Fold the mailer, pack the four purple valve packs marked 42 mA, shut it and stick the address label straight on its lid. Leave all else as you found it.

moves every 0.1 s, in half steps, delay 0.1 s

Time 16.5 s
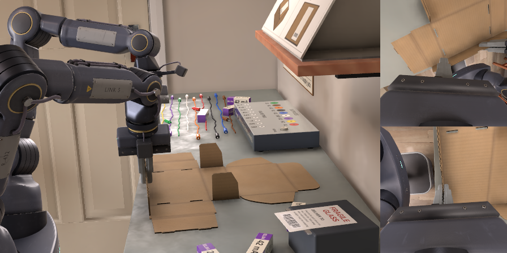C515 R471613553497597526599500513003e428540476 L470600594510596474479476405000e387531627

L447544518496448513500
L470558508497470509500
L503548503499488504500
L530524506
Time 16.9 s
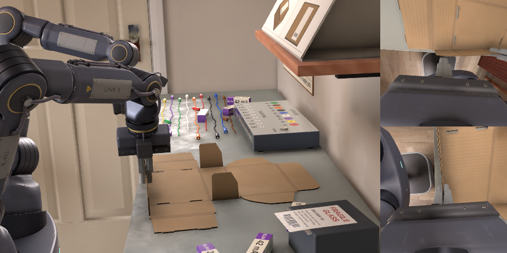C515 R471613553497597526599500513003e429540476 L461610597510596475511474404000e383531628

L552504503
L562498487
L560498469501500499500
L547498448
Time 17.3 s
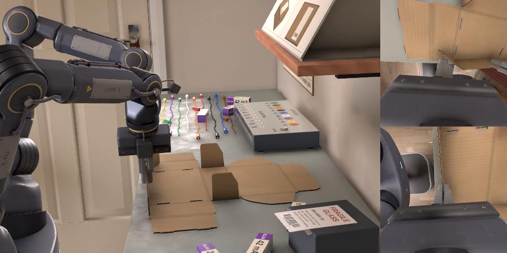C515 R471613553497597526599500512003e428540476 L474612595510596475512474404000e395532626

L527498434
L505500428
L480498434
L459498444
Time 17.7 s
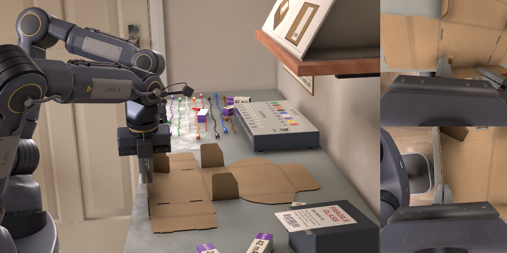C515 R471613553497597526599500512003e428540476 L476612581510596475512474404000e400532622

L458498463
hold
L509492514
L538480550
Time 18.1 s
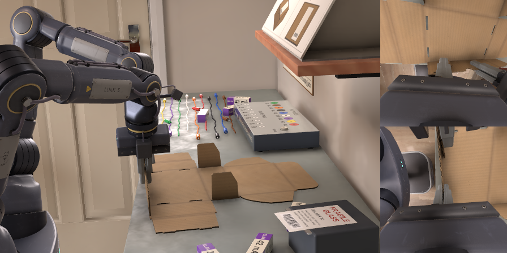C515 R471613552496597525599500514003e428540475 L471611577511596475512474404000e397531622

R497502500502502486500 L545476562500500500530
R490502499506502459500 L524484539501500501500
R484504499507500440519 L505490515
R484506496507500435500 L500492508501500501500
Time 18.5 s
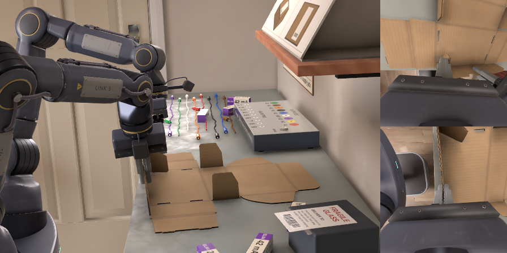C515 R470613553516595528597480512003e415535474 L478608586510596476512474404000e400532623

R486506498504500449500 L500488511503500503500
R490504499501500476500 L500484514504500504500
R491494497 L502482518506500506500
R488476492 L503482520504500507500
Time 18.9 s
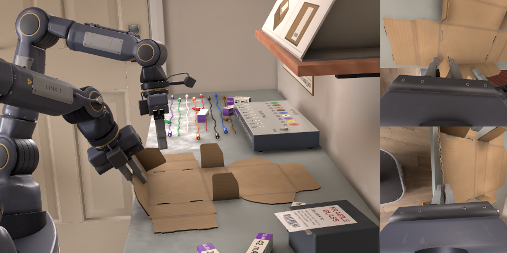C515 R468614552542585531587453511021e404532473 L478605589507597478513477404030e400532622

R484456485500506503500 L503484517506500508500
R484440479500514506500 L506488514507502507500
R495438476500530514500 L513494510507502507500
R512440476499548521500 L516500507506502508500
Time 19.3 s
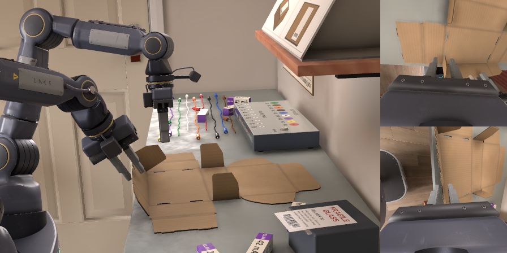C515 R465604549542586528589455504022e395532472 L480602592502598482513482402030e405533621

R532456478499560527509 L521506504507500510500
R546472478499564527500 L523512499509500508500
R555484475499566527500 L524516495510502510500
R555492475501562525500 L522516494509502508500
